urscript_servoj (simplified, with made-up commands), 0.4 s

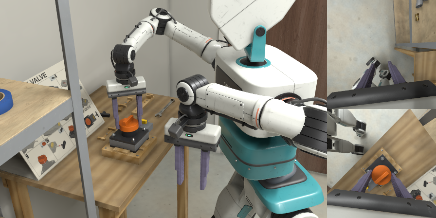R joints 120 47 -114 110 109 -83 147, 425 -214 112, 0 0 -100, 100 1 0, 68. L joints 143 56 -122 127 -59 86 -64, 330 230 168, 0 0 -100, 81 -59 0, 50. Torso joints 321. Base. Camera 583 1008 804, -20 -86 -46, -97 24 -2
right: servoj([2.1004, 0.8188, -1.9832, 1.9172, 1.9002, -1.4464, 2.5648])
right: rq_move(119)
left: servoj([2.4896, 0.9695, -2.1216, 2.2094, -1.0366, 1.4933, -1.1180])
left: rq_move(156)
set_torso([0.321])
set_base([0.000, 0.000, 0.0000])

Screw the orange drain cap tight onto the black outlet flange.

right: servoj([2.1010, 0.8187, -1.9837, 1.9172, 1.9007, -1.4462, 2.5726])
right: rq_move(87)
set_base([0.000, 0.000, -0.0002])
